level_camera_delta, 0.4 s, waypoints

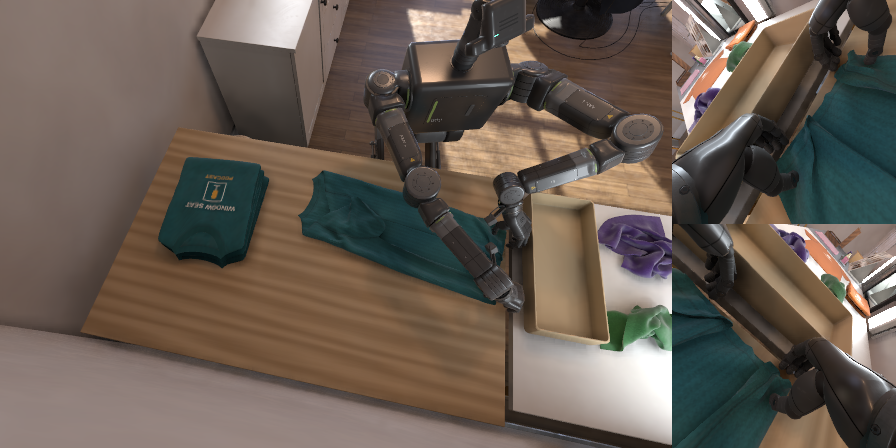R 475 1053 222, -7 100 0, 99 7 -7, 40, tips 15 20 124, 21 74 125, 4 75 126, -13 75 121, -27 77 110. L 532 1053 410, -5 100 4, -74 -7 66, 42, tips 15 -18 124, 21 -75 125, 4 -75 125, -12 -76 122, -27 -78 109. Base. Camera 1070, -1 92 40, 100 1 0

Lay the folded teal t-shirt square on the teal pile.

R495500501500500504483t500509500i500493500m500489500r500491500l500493500 L496501504503500503486t500493500i500507500m500509500r500509500l500510500 B500500500
